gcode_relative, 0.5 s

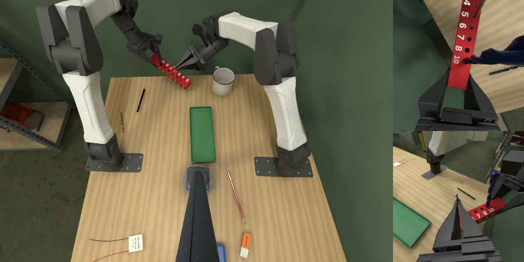R 364 81 153, -46 80 -38, 76 58 29, 4. L 449 176 99, 1 -32 -95, -78 59 -21, 36. Camera -99 2 623, 42 1 -91, 3 -100 0

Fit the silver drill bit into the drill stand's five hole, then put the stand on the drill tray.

T1 G91 G1 X0.3 Y-0.8 Z-5.4 A-0.5 B-0.1 C0.2 S0.0
T2 G91 G1 X0.0 Y0.0 Z0.0 A0.0 B0.0 C0.0 S25.9
